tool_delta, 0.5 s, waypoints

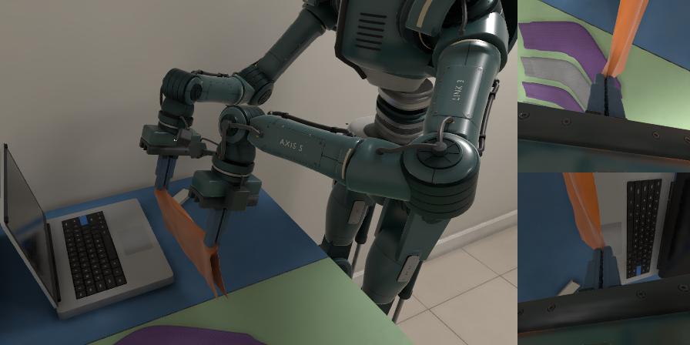R -203 472 783, -26 95 -17, -78 -31 -54, 2. L -79 472 597, -26 95 -18, 78 32 54, 2. Base. Camera 1426, 0 49 87, 100 0 0

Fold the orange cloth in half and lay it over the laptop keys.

R500500500500500500498 L500500500500500500498 B500500500
